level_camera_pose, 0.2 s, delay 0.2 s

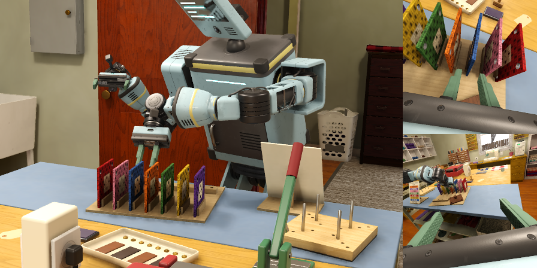R -353 288 2268, 3 17 -99, -100 -1 -3, 110. L -157 443 1669, -13 72 -68, -98 2 21, 32. Base. Camera 548, 0 20 98, 100 -2 0
R412572817503517401400499497110 L461611667487572432402502521032 B500500500

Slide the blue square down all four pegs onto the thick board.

L459618657487572432402502521032
